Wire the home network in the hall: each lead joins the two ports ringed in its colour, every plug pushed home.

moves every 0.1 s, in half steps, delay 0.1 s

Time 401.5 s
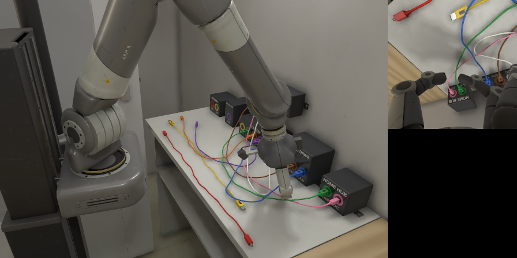C527 R560635426526597498521496598024t500475658i530625657m500523660r470625657e480494404

R452510500502576505500
R453514503503576503500
R450520504501574503500
R447528507501570503500
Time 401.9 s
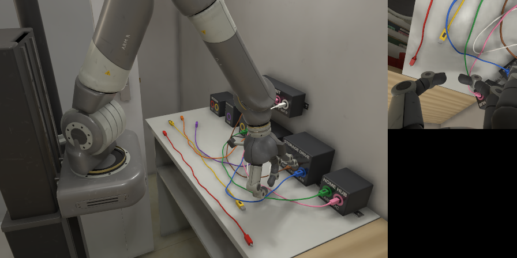C527 R549638426519597487572495569024t500475658i530625657m500523660r470625657e479493414

R448534507504564502500e514506517
R460528506502540501500e512506508
R472520505502516501500
R484510506500504500500
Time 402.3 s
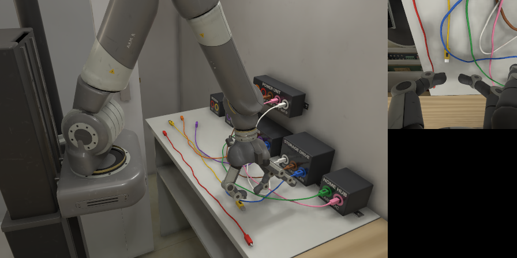C527 R538644428512598483593495537024t500475658i530625657m500523660r470625657e481494417

R490506502
hold
hold
hold
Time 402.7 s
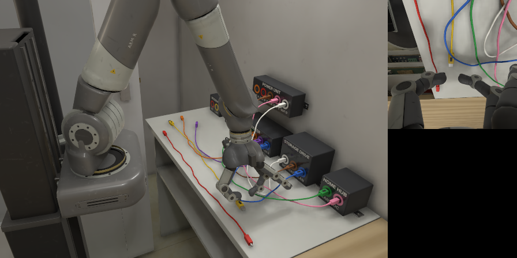C527 R537645428512598483593495536024t500475658i530625657m500523660r470625657e482494417

hold
R502514495
R503528488
R503534488
R502534490
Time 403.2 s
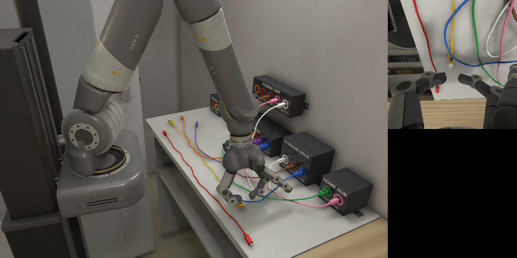C527 R537649426512598483593495536024t500475658i530625657m500523660r470625657e486496418

R500534496501500498500
R499532502
R493522515
R489510528
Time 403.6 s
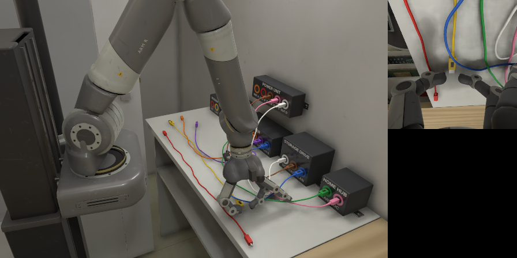C527 R537657426512598483593495536024t500475658i530625656m500523660r470625657e492499421

R485502533
R484500535502498501500
R486500535502498501500
R487502534i500498502
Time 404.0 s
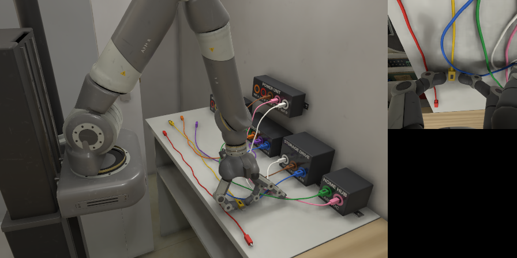C527 R534657434513598484593494536024t500475658i530626656m500523660r470625657e491499425

R487502529
R489500524
R494500513i500497503
hold
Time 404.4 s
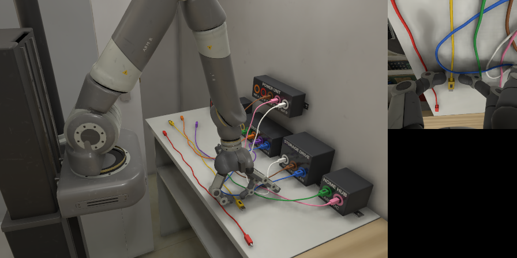C527 R532657439513598484593494536024t500475658i530625656m500523660r470625657e491499427

hold
Ri500498502
Rt500504500i500499501m500496500
R500502500499500502500t500504498m500493497r500498502
